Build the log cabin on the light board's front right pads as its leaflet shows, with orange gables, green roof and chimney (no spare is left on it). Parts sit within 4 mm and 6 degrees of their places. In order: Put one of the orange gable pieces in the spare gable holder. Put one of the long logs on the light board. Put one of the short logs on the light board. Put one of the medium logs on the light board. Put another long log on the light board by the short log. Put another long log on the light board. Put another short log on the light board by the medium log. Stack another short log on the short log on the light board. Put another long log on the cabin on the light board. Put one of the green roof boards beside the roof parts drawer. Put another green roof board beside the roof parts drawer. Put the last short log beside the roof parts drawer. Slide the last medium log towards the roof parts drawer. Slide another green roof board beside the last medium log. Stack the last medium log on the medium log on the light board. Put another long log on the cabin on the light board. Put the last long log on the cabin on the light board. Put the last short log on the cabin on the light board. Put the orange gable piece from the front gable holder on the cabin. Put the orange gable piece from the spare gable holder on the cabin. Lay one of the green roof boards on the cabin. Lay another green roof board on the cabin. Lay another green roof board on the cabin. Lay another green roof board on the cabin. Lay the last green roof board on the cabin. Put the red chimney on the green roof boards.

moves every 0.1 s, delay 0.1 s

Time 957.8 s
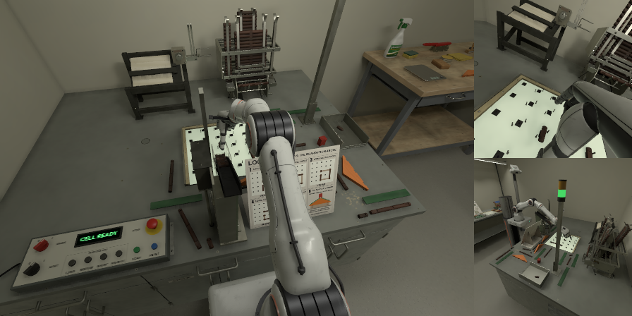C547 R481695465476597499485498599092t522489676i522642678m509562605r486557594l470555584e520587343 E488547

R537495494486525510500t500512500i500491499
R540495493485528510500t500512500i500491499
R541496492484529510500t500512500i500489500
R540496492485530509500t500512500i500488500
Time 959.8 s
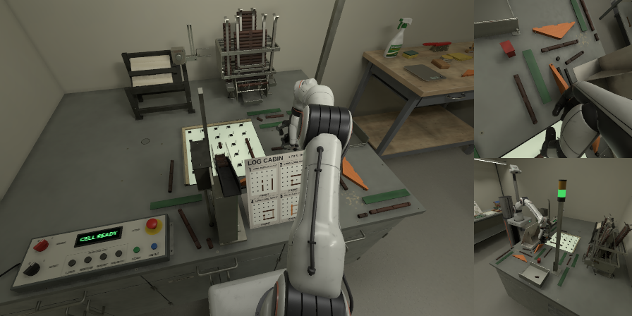C547 R558685446454578543544562435015t524539654i525589656m509562604r486557593l469555584e548581340 E488547

R533500480488533504500t501503500i500501500m500500501r500501500l501500500
R534504478488532504500t500502500l500500501
R534508475488532505500t500500501r500500502
R535511472488532506500
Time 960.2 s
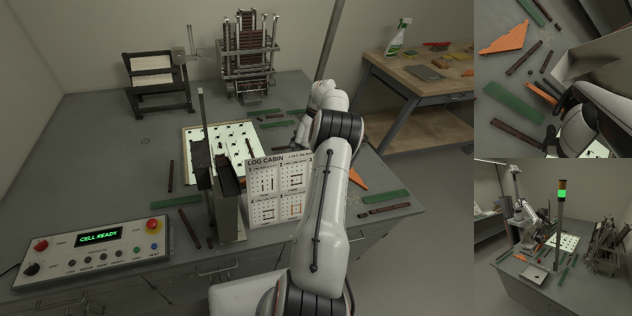C547 R574686437472583548502550413011t524543654i525590656m509562605r486557593l470555584e555585340 E488547

R534513470487532506500
R532516468487532506500
R530518467487531506500
R528519465486531507500
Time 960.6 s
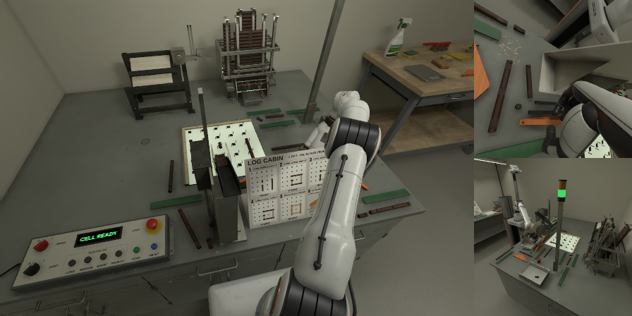C547 R589693424487590541454531417012t524543655i525590656m509562606r486557594l470555585e566590339 E488547

R526519465486531508500
R525519465487529507500
R522518466487527506500
R516513473490522505500
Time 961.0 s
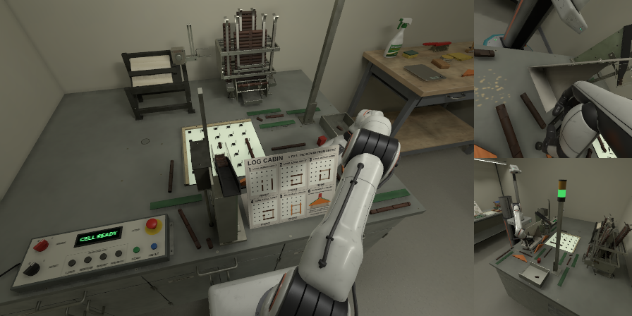C547 R601702408492596526419509443012t524543655i525590656m509562606r486557594l470555585e577596335 E488547

R511508482494515504500
R506502490497507502500
hold
hold
